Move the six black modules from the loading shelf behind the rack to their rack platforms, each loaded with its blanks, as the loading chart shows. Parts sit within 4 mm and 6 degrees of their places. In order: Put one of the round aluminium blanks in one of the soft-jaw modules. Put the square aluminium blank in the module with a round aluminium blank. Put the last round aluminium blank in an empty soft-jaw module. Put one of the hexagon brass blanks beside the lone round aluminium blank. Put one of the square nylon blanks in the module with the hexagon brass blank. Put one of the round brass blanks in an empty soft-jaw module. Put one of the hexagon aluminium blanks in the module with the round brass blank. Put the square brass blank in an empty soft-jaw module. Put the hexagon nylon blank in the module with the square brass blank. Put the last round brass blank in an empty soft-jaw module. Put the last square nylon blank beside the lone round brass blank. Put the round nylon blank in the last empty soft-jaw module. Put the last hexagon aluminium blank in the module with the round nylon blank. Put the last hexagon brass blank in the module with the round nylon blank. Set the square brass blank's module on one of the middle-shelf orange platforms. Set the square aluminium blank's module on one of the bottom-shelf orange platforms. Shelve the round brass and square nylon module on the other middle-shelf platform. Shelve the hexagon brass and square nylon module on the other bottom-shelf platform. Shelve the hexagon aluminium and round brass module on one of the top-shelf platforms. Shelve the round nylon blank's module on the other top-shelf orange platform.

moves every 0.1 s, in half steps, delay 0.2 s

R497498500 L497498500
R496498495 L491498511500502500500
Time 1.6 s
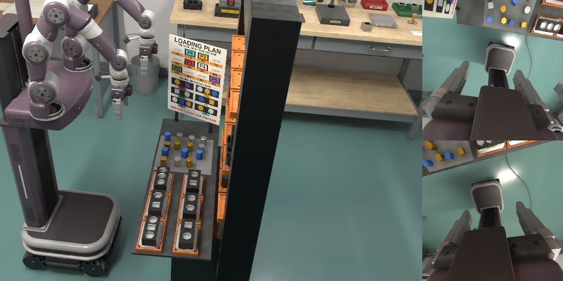C537 R430760629500600500491500400094e381654619 L447748695499600500491500400094e390653706

R494498485 L481496531503504500500
R492500481 L466494560504508498500
R490500480 L452492587506510499500
R490498474 L442492607507512501500
R486498466e494500495 L437492613508514499500e449482514
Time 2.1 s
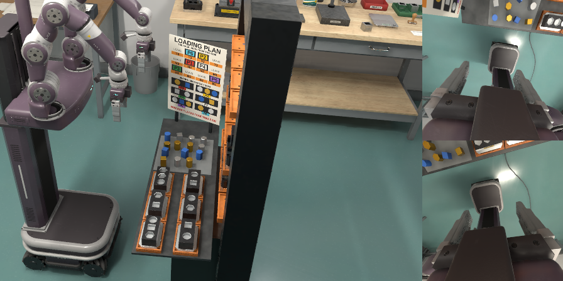C537 R429760626500600500491500400094e380653618 L443748704500600501487501401094e386652708

R482500458 L435490616510516500500
R481498452 L435490616512514501500
R481500450 L430490613512514501500
R481500450 L422490609512514501500
R478498450 L413490602512514501500
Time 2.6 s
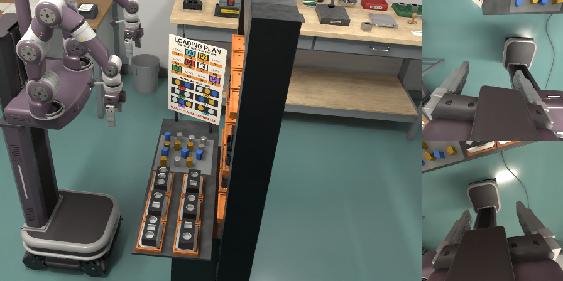C537 R425760614500600500491500400094e377652615 L425745737502600507473507404094e371649711

R476498449 L405490593512514501500
R478498447 L395490583512514504500
R479500448 L386490571512514504500
R478500453 L382490563512514504500
R478500453 L380490556511514506500
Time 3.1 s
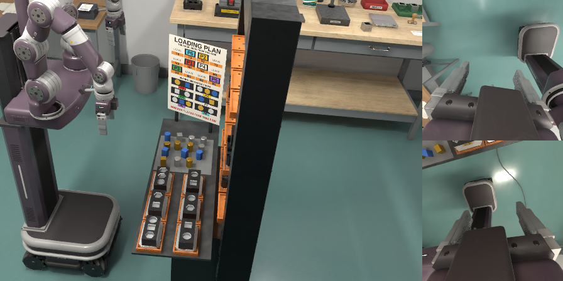C537 R420760600500600501491501400094e373652612 L399743761504599514461514409094e365649704

R479498456 L377490554509512507500
R481498460 L377492554509512507500
R483498466 L379492551508512506500
R487500475 L384492549508512506500
R490500480 L405494540508510506500
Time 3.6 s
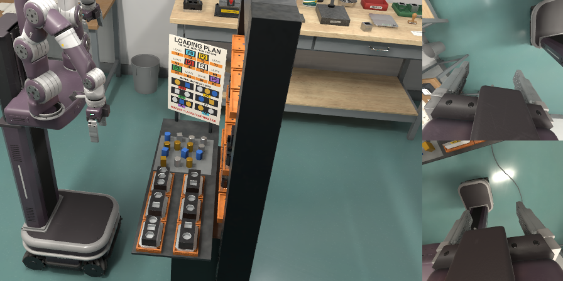C537 R414760589500600501491501400094e371652610 L368741775505598520450520416094e369649704

R492498481500502500500 L429496529506506505500
R494498485 L461496515502504504500
L484498505
hold
hold
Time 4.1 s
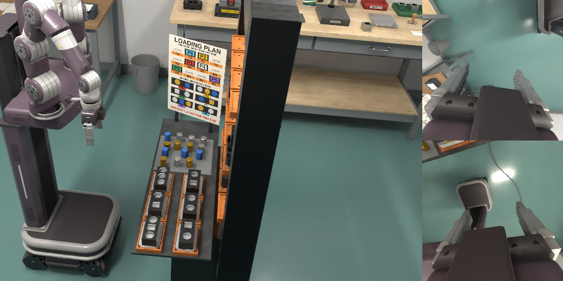C537 R412760585500600501491501400094e371652609 L353740781505597523444522420094e368649711

hold
L500498500 B502498498
B508492492
B515483485
L506496492502500501500 B522475477
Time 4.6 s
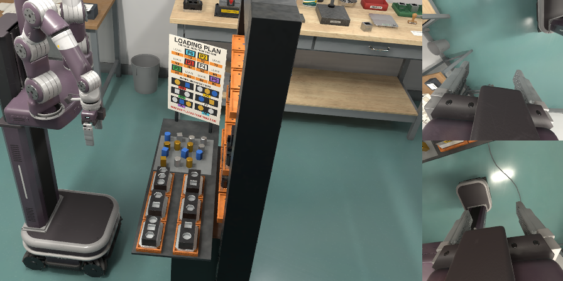C537 R412760584500600500490500401094e371652608 L354740781505597523443522420094e370649709

L507494491 B529468470
B535461464
B539456460
B542452457
B544449454
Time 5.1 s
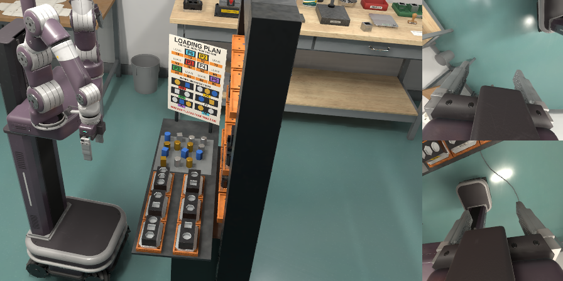C537 R417760557500600500478500402094e379652586 L382740759507597523435522428094e389649687

B544449453
B543450454
B542452457
B539456460
B534461464
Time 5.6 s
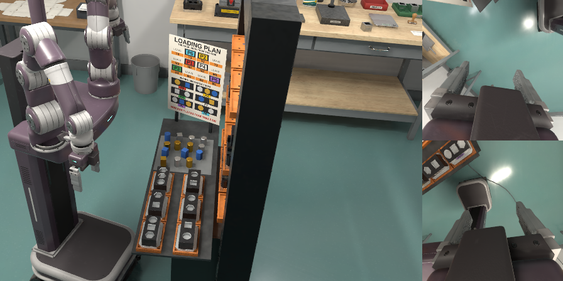C537 R417760518500600500462500407094e385652553 L417740723511597522423522440094e411649651

B529468470
B523475477
B515483485
B507492492
hold
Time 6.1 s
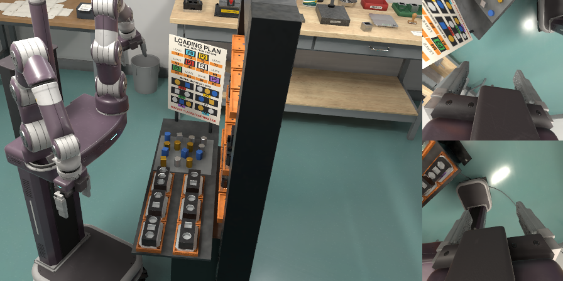C537 R415761494500600501453501412094e385652533 L435740698513597521418522448094e422649627

hold
hold
hold
R501502496
hold
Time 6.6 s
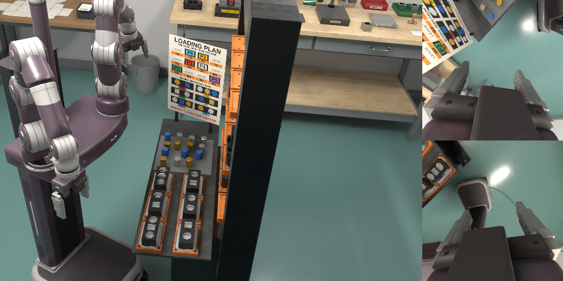C537 R414760494500600500453500412094e385652532 L435740698513597520418522448094e422649627

hold
hold
L512516494497492500500
L524534486493482499500
L541558476490472500500e509500535
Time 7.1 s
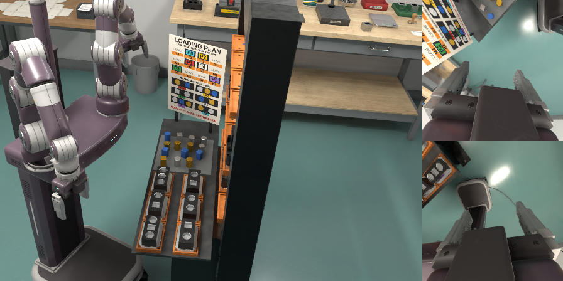C537 R414760494500600500453500412094e385652532 L436741698513597520419521446094e422649627

Re502498497 L557576469488462499500e519500553
L567590463486456499500e530510566
L568596462483454499500e545522573
L569596460484454501500e559532577
L571596461486454502500e571538575
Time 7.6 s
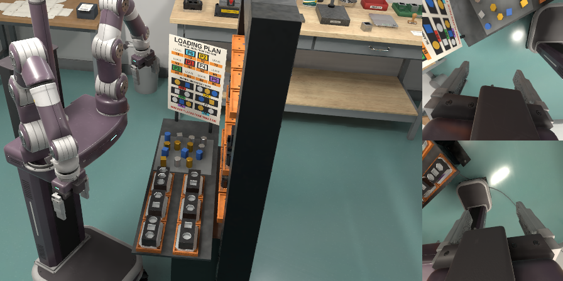C537 R414760494500600500453500412094e385652532 L448759690507599512439514422094e426650638

L568592462487454500500e578546566
L562584462489458501500e577550555
L546562470492468501500e562542538
L530540481494480501500
L515520491496490499500
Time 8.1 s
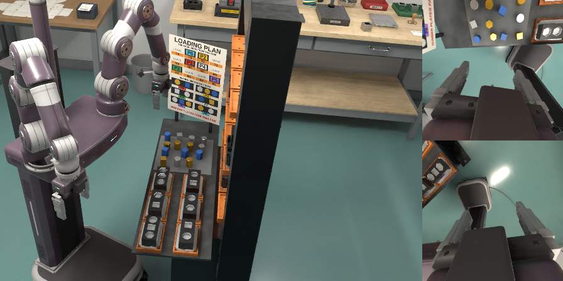C537 R414760494500600500453500412094e385652532 L466784680500600502476501403094e449663658

L505506496498496499500
hold
hold
hold
hold
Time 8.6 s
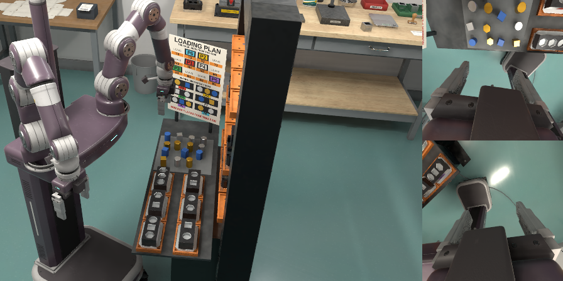C537 R414760494500600500453500412094e385652532 L468787679499600500481500402094e451665659

L498498499
L498496499
hold
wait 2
L511516506498498499460
L527534514498496499460
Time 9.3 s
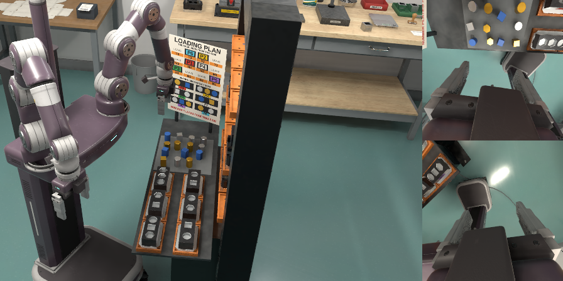C537 R414760494500600500453500412094e385652532 L468787679500600500481500402094e451664659

L548558527500494500460
L561576535500492500475
L572588538500492500500
L575590541501492498500
L576592542502490497500
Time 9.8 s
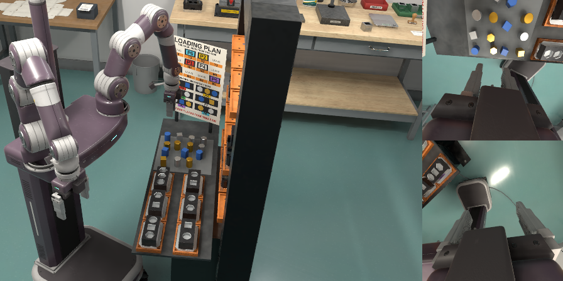C537 R414760494500600500453500412094e385652532 L479801685499600499486499401039e464680669

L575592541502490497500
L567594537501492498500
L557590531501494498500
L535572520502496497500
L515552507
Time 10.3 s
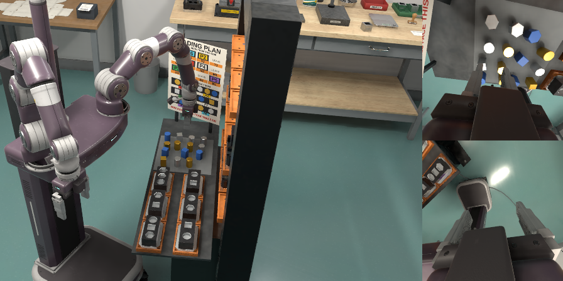C537 R414760494500600500453500412094e385652532 L498826696499600499494498400039e477708676

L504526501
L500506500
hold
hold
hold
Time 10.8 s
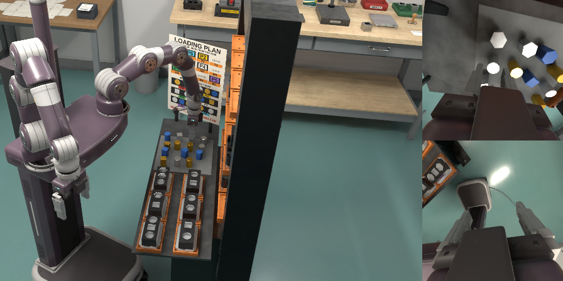C537 R414760494500600500453500412094e385652532 L501836698500600500495500400039e479715677

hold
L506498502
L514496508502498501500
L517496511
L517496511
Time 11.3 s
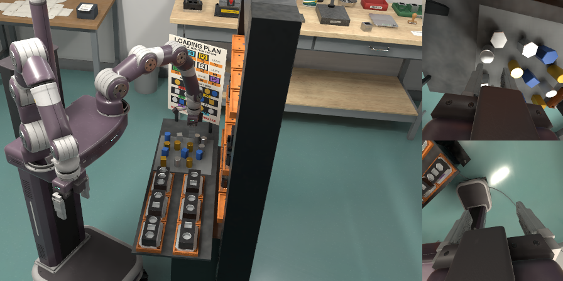C537 R414760494500600500453500412094e385652532 L502836698500600500495500400039e479716677

L511498506
hold
hold
hold
L506498505
L513498510
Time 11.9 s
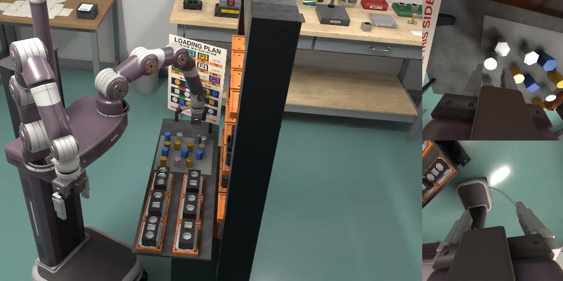C537 R414760494500600500453500412094e385652532 L505836700499600500496500400039e480717677

hold
L502498501
hold
hold
L498516499498502499500
L500536500
